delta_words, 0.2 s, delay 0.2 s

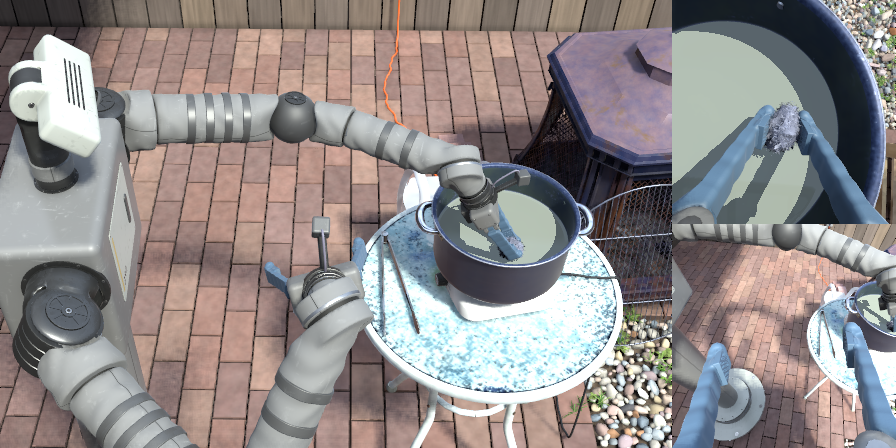R -27 1035 940, -11 53 84, 96 -15 22, 124. L 365 1378 1294, 52 86 -2, -5 0 -100, 21. Camera 1578, 0 71 70, 100 0 0

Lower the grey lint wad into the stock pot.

R right 0 L down 6 tipaway 0 open 40
